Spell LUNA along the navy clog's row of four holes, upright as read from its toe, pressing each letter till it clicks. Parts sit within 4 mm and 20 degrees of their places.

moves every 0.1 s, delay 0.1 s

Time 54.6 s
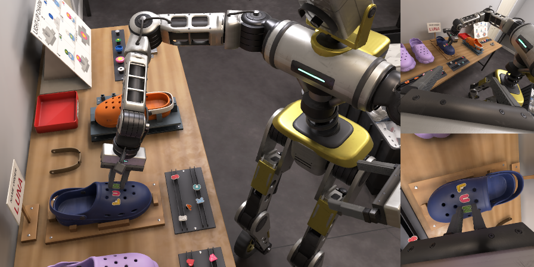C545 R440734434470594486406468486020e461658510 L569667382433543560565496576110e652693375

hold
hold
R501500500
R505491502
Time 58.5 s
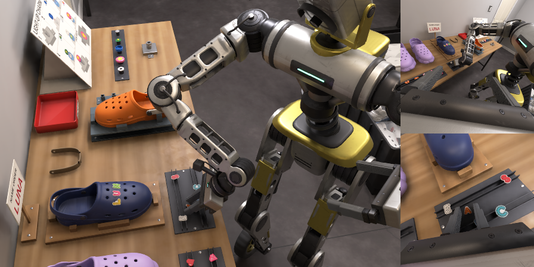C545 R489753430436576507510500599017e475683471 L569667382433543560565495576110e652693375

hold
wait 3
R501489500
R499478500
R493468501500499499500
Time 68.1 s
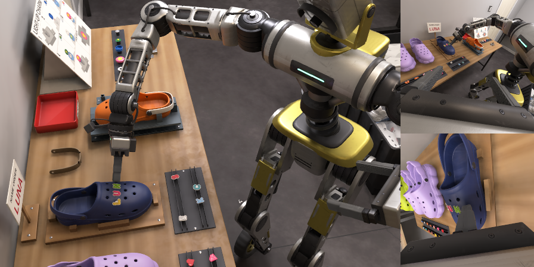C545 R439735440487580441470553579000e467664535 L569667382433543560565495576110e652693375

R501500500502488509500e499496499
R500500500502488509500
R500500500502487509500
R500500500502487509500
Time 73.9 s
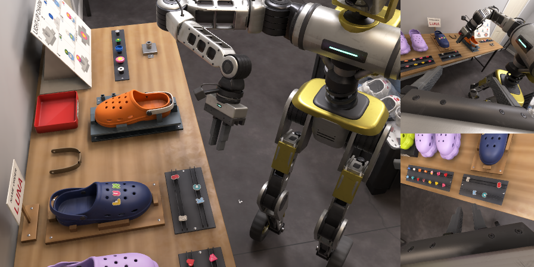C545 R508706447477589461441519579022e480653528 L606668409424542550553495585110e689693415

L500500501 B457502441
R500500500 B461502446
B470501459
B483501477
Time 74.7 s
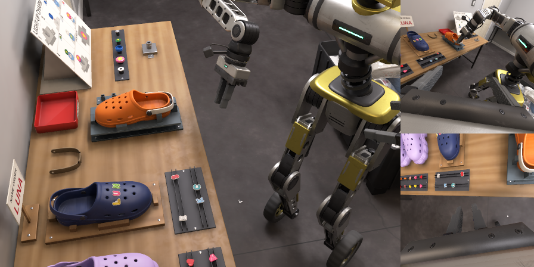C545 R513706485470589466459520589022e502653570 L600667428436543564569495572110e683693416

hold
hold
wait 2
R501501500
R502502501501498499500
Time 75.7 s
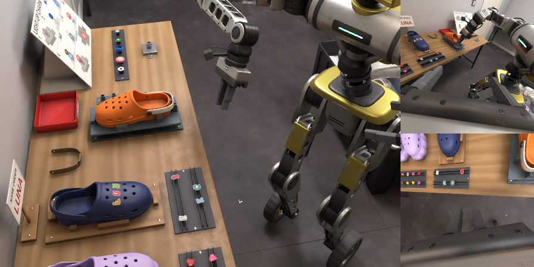C545 R514708486473590467455518587022e502657571 L600667428436543564569495572110e683693416

R506510505504493498500e501515503
R507511507504492497500e502515505
R508512509505491497500e502517507
R508513510505490497500e504519505
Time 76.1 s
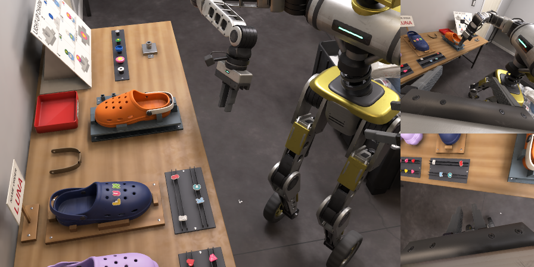C545 R517713488480593470446515583022e502664572 L600667428436543564569495572110e683693416

R508514511506490496500e504520507
R508514513506489496500e505520509
R508514515506488496500e506519511
R508515517505488496500e509520512
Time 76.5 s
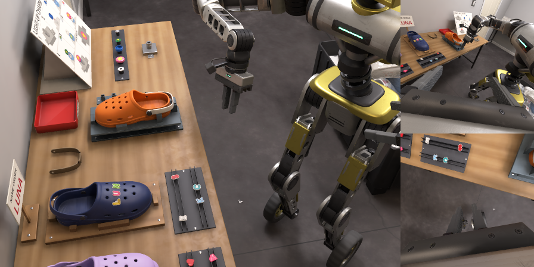C545 R521718494489596476434511574022e505672576 L600667428436543564569495572110e683693416

R507515519506488496500e509519514
R507515521506488495500e510517514
R507515522506488495500e511516515
R507514524506487495500e512515516
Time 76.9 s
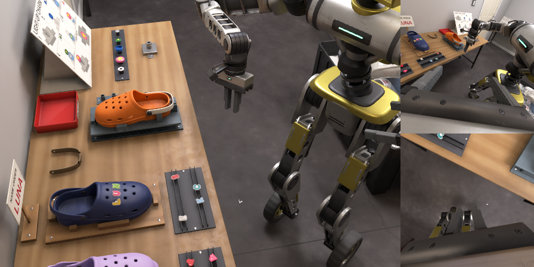C545 R524725502500599483422511562022e509680582 L600667428436543564569495572110e683693416

R507513525506487495500e512513516
R506513526505487495500e514512517
R506512526505487495500e513509517
R506511527505487495500e513506516
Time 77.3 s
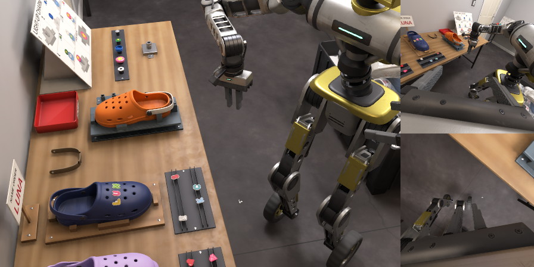C545 R526730511509599491413512548022e513684588 L600667428436543564569495572110e683693416

R505510527505488495500e513505516
R505508527505488494500e512503515
R505507526505489494500e511502514
R505506525504489495500e511501513
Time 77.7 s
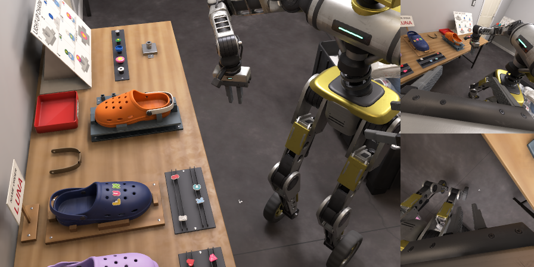C545 R529734525519598502406517530022e520686596 L600667428436543564569495572110e683693416

R505505524504490496500e510500513
R505504523504490496500e509499512
R504503520503491496500e508498510
R503502518503492496500e506497508
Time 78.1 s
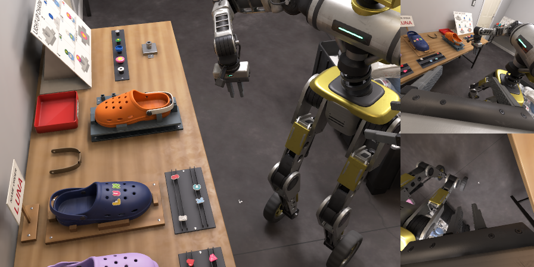C545 R531736534524597509404522519022e523685600 L600667428436543564569495572110e683693416

R503501516503493496500e505498507
R502500513502494497500e505498506
R502500511501495498500e505498506
R502501508501497498500
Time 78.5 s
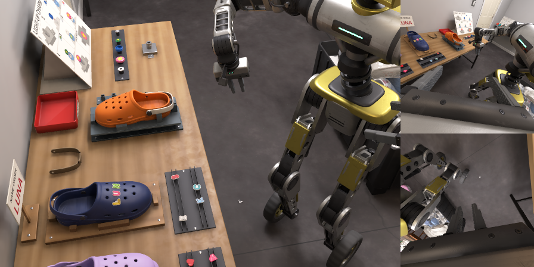C545 R532737541528595516404527509022e526684604 L600667428436543564569495572110e683693416

R501501505501498498500
R500500503
hold
hold
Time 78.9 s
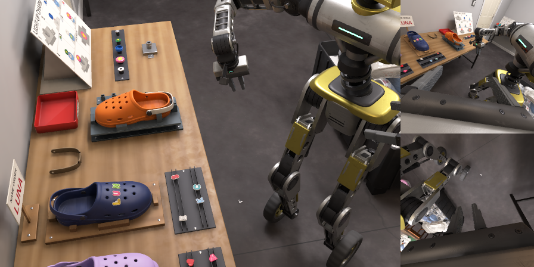C545 R532737543529594517404529506022e527683605 L600667428436543564569495572110e683693416

hold
hold
hold
R500499499
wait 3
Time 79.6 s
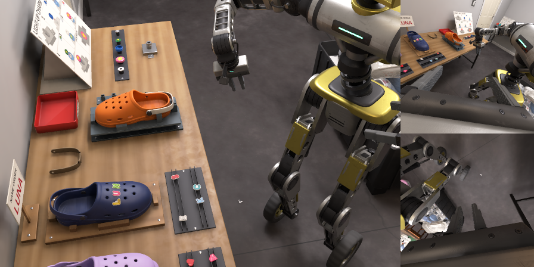C545 R532737543529594517404529506022e526683605 L600667428436543564569495572110e683693416

R501511504501503502500e501494504
R503524509501506503500e501486508
R506538514501510505500e505487511
R508548517501513506500e512496513
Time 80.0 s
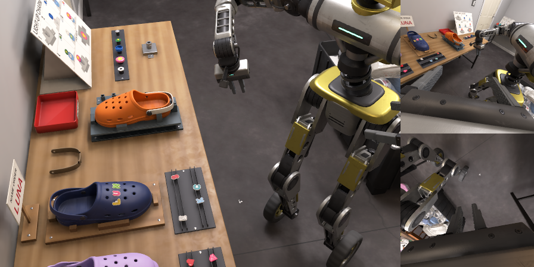C545 R534746547527595516404524514022e528679608 L600667428436543564569495572110e683693416

R508554520501515507500e518506512
R508556521501516507500
R509556521500516507500
R509556520500516507500
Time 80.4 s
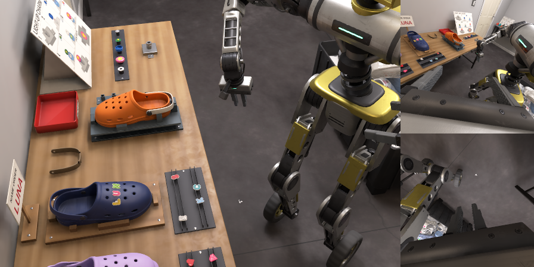C545 R537767554521597513407516534022e534682611 L600667428436543564569495572110e683693416

R509556521500516507500
R509556521500516507500
R509557521499516507500
R508557520499516507500
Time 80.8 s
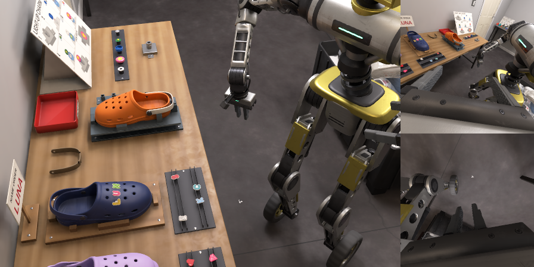C545 R541792563514599509417507555022e547692614 L600667428436543564569495572110e683693416

R509556521499516506500
R508556521499516506500
R508555521498516506500
R508554520498515505500
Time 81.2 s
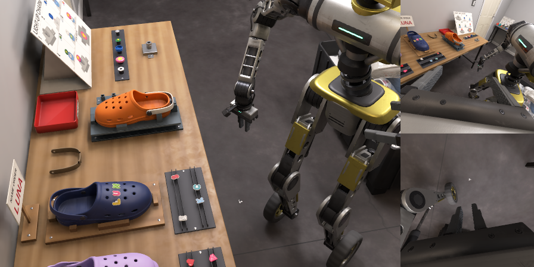C545 R545817572507600504432502574022e561704610 L600667428436543564569495572110e683693416

R508547518498514505500
R506539515499512504500
R504528512499508503500
R501519508499505502500
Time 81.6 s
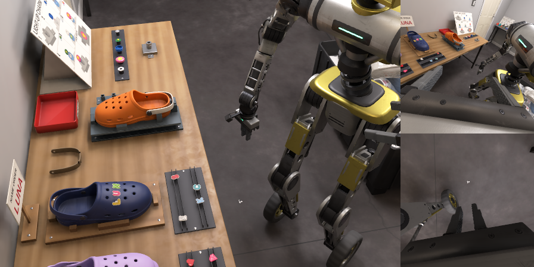C545 R548836579502600501448500585022e569715601 L600667428436543564569495572110e683693416

R501509505500503501500
R500503501
hold
hold
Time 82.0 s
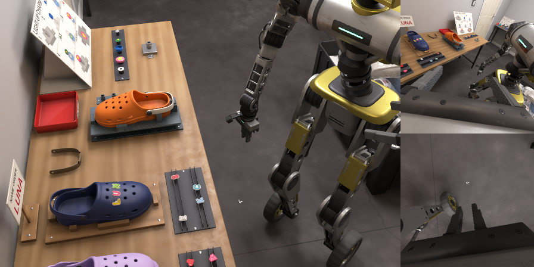C545 R548840581500600500451500587022e569718597 L600667428436543564569495572110e683693416

hold
R500502500 L500502500
R500505500e502505500 L500505500e500505500
R500509500e502510501 L500509500e500510500
R501513501e501513502 L500513500e500513499
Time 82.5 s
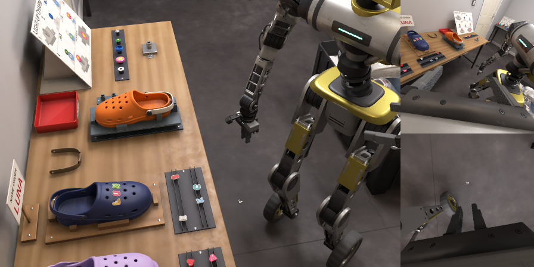C545 R548842581500600500451500587022e569720597 L600670428436543564569495572110e683696416

R500516500e500516501 L500516500e500516500
R500520500e500520500 L500520500e500520500
R500523500e499523498 L500523500e500523501
R500526500e498525495 L500526500e501525503
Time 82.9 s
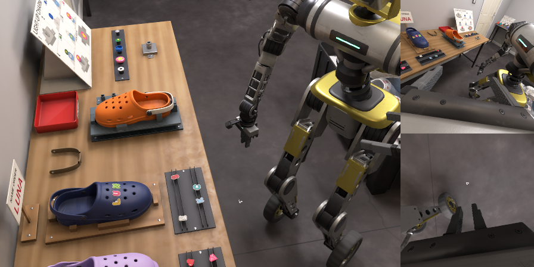C545 R548851581500600500451500587022e569728597 L600678428436543564569495572110e683704416

R500525500e499523496 L500525500e501523502
R500522499e500521499 L500522500e500521500
R500521500e500521500 L500521500e500521500
R500521500e500521500 L500521500e500521500
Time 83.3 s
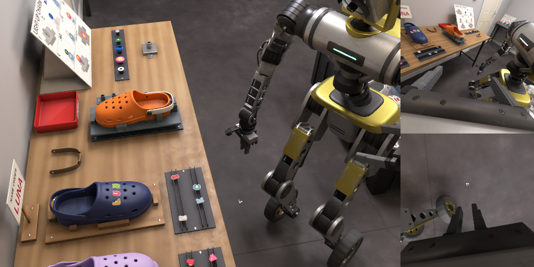C545 R548861581500600500451500587022e569738596 L600688428436543564569495572110e683714417

R500521500e500521500 L500521500e500521500
R500520500e500520501 L500520500e500520499
R500521500e500521500 L500520500e500521500
R500520500e500520501 L500520500e500520500
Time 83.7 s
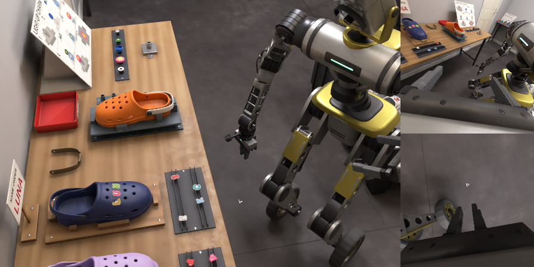C545 R548869581500600500451500587022e569745596 L600696428436543564569495572110e683721417

R500521500e500521500 L500521500e500521500
R500520501e501521501 L500521500e500521500
R500521500e500521499 L500522500e500521500
R500519500e500520501 L500519500e500519499
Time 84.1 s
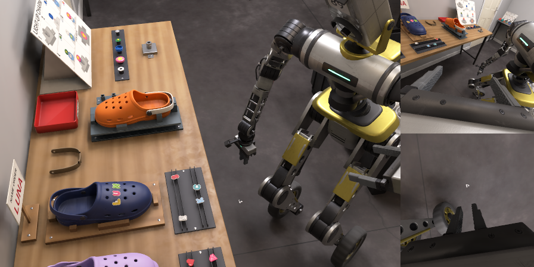C545 R548878581500600500451500587022e569754596 L600706428436543564569495572110e683730417

R499520499e500521500 L500520500e500520500
R500521500e500521500 L500520500e500520500
R500522500e500522499 L500522500e500521500
R500521500e500521501 L500520500e500521500
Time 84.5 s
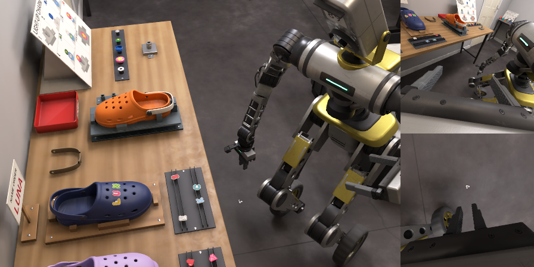C545 R548887581500600500451500587022e569763596 L600714428436543564569495572110e683739417

R500521500e500521501 L500521500e500521500
R500521501e500521500 L500522500e500522500
R500520500e500520501 L500521500e500521500
R500520499e500520501 L500520500e500520499
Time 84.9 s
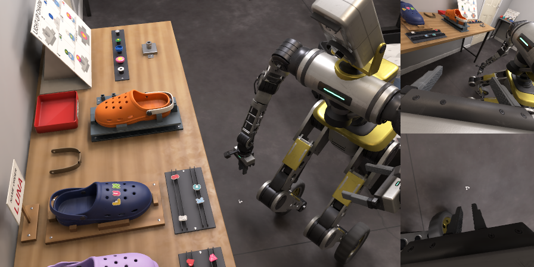C545 R548897581500600500451500587022e569775596 L600725428436543564569495572110e683750417

R500522500e500522499 L500521500e500521500
R500522501e500521499 L500521500e500521500
R500521500e500521500 L500521500e500521500
R500520500e500521501 L500521500e500521500
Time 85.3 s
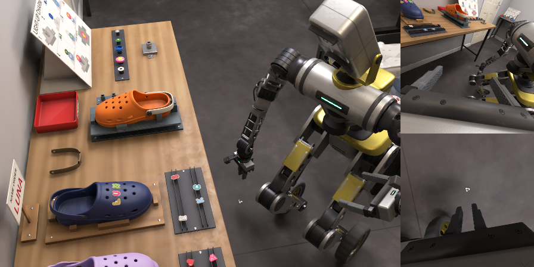C545 R548906581500600500451500587022e569784595 L600734428436543564569495572110e683759417

R500520500e501520501 L500520500e500521500
R500521500e500521500 L500521500e500521500
R500521500e500521500 L500521500e500521500
R500520500e500520501 L500520500e500520499
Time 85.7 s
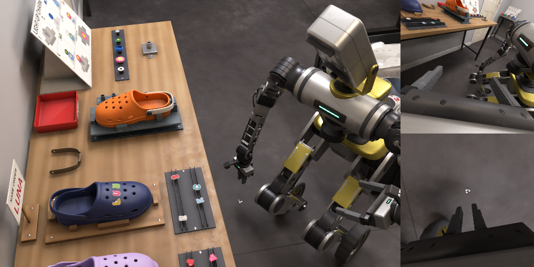C545 R548915581500600500451500587022e569793596 L600743428436543564569495572110e683769417

R500517500e501518504 L500517500e499518498
R500514500e502516506 L500514499e499516497
R499510500e502511504 L500510500e500511498
R500506501e501506501 L500506500e500506500
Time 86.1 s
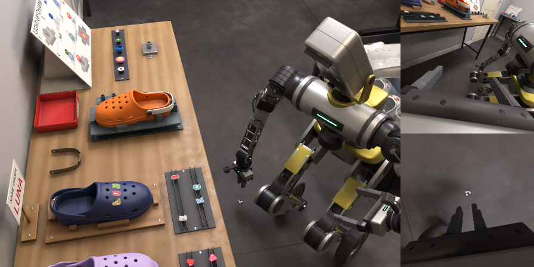C545 R548921581500600500451500587022e569799597 L600749428436543564569495572110e683774416

Re500502499
hold
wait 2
R500503499 L500503500
R500509500e499509500 L500509500e500509500
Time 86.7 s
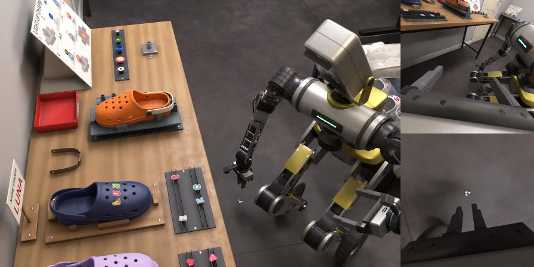C545 R548922581500600500451500587022e569800597 L600750428436543564569495572110e683776416

R500516500e500517502 L500517500e500517500
R501523501e500522500 L500523500e500523500
R500527500e498525494 L500526500e501525503
R500525500e499524495 L500525500e501523502
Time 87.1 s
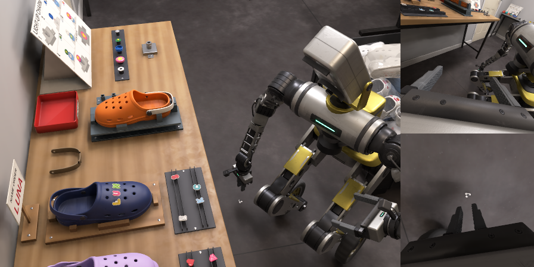C545 R548930581500600500451500587022e569809596 L600758428436543564569495572110e683785417

R500522499e500522498 L500522500e500521501
R501520500e500520501 L500520500e500520500
R500521500e500520500 L500520500e500521500
R500520501e500520501 L500520500e500520500
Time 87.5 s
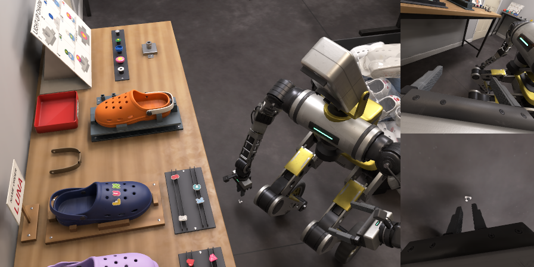C545 R548940581500600500451500587022e569818596 L600767428436543564569495572110e683794417

R500519500e500520502 L500519500e500520499
R500515500e502517506 L500515500e499517497
Re502510506 L500508500e499510497
hold
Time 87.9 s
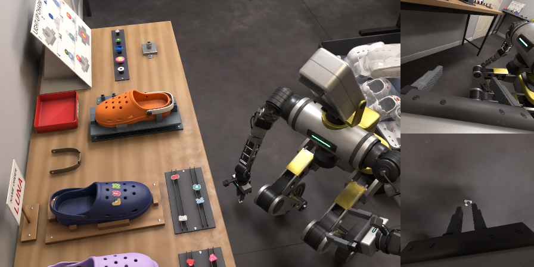C545 R548947581500600500451500587022e569825598 L600775428436543564569495572110e682801416

hold
hold
hold
R500509501500500500496
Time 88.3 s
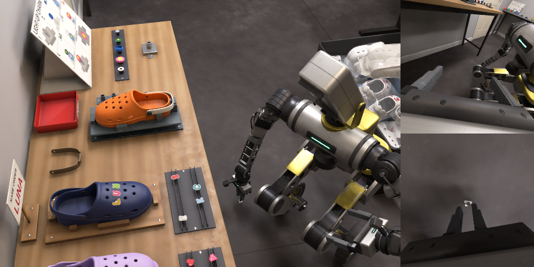C545 R548947581500600500451500587022e569825598 L600775428436543564569495572110e682801416

R501517502500501500500
R501517501
R500513501
R500511501
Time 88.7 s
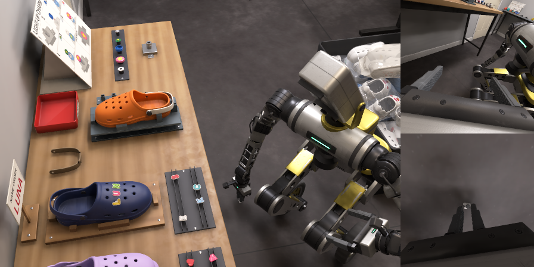C545 R549953582500600500452500588018e567829591 L600775428436543564569495572110e682801416

R501509500 L500500500
R500505500
hold
hold
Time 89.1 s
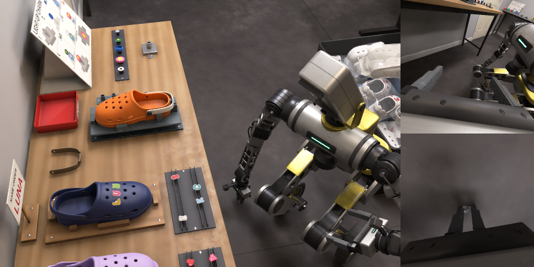C545 R549956582500600500452500588018e565831587 L600775428436543564569495572110e682801416

hold
R500500500500500500490
hold
hold
hold
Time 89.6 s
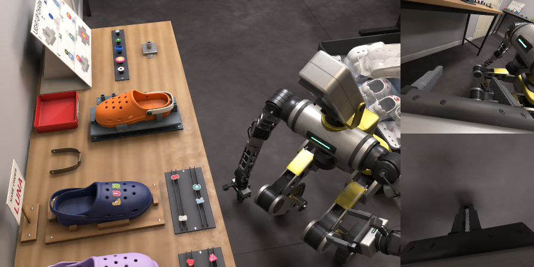C545 R549956582500600500452500588009e565831587 L600775428436543564569495572110e682801416

hold
R500500500500500500497
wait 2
L500499500
R500497500e500497500 L500497500e500497500
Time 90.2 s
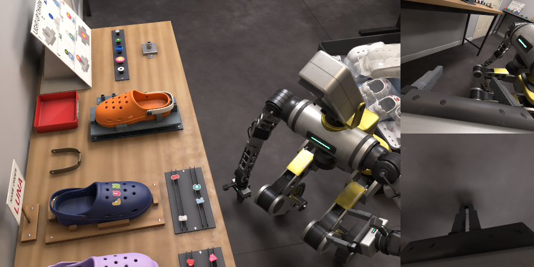C545 R549956582500600500452500588008e565831587 L600775428436543564569495572110e682801416

R500494500e500493500 L500494500e500493500
R500490500e500490500 L500491500e500490501
R500487500e500487499 L500488500e500487501
R500484500e500483499 L500484500e500484501
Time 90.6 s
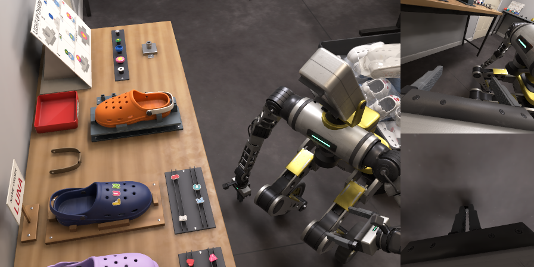C545 R548952582500600500452500588008e566827587 L600771428436543564569495572110e683797416

R500481499e500481500 L500481500e500481500
R500478499e501478503 L500478500e500479499
R500475501e502476507 L500476500e500477498
R500476501e502476506 L500476500e500477498
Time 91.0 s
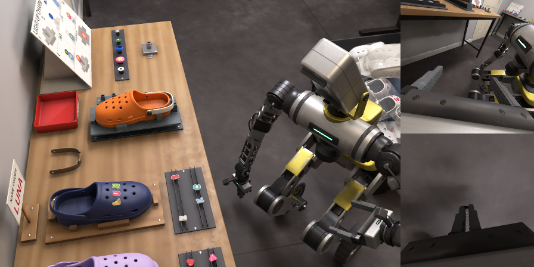C545 R548942582500600500452500588008e566818589 L600761428436543564569495572110e682787416

R500478500e501478503 L500478500e500478499
R501480499e500480500 L500480500e500480500
R501480500e500480499 L500480500e500481501
R500479500e500479501 L500479500e499479500
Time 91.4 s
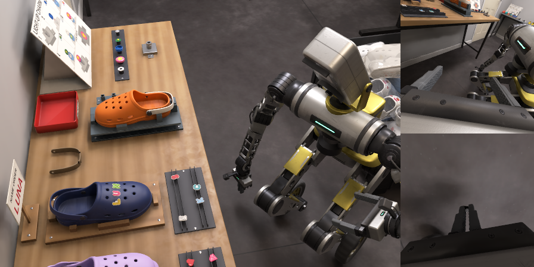C545 R549933582500600500452500588008e566808590 L600752428436543564569495572110e682778415

R500480499e500480500 L500480500e500480500
R500480500e500480501 L500480500e500480500
R500480499e500480500 L500481500e500481500
R500481500e500480499 L500481500e500481501
